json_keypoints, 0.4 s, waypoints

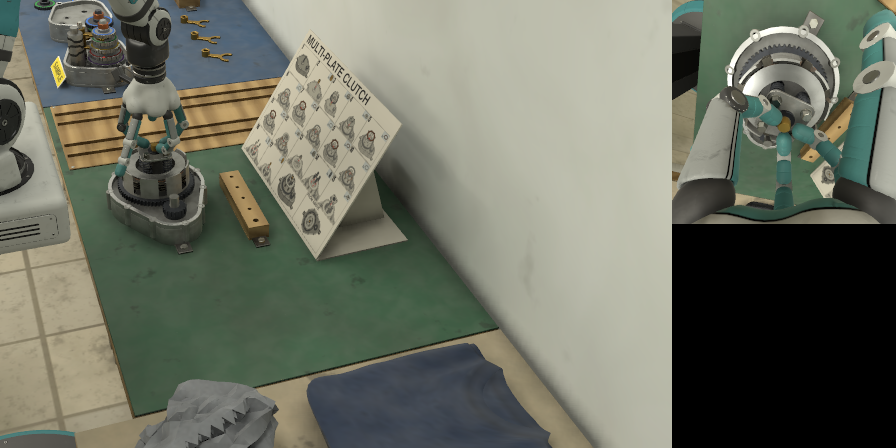R 370 254 930, 0 0 -100, 87 -49 0, 19, tips 0 -17 133, 105 -34 136, 11 14 133, -10 14 133, -105 -34 136. Base. Camera 62 -1268 1859, 34 74 -58, 92 -38 6
{"arm": {"points": [370.1, 254.4, 1050.4, 353.5, 263.2, 930.3, 387.5, 244.4, 930.5], "thumb": [0.0, -17.4, 133.0], "index": [104.7, -33.9, 136.0], "middle": [10.5, 14.0, 133.4], "ring": [-10.2, 14.0, 133.0], "little": [-105.4, -34.4, 135.8]}, "base": [0.0, 0.0, 0.000]}

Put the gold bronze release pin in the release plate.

{"arm": {"points": [370.0, 254.3, 1064.3, 347.1, 266.6, 944.1, 393.5, 240.9, 944.4], "thumb": [0.0, -26.0, 132.9], "index": [110.9, -35.6, 131.0], "middle": [15.1, 20.6, 132.7], "ring": [-15.8, 21.8, 132.6], "little": [-108.1, -35.2, 133.4]}}
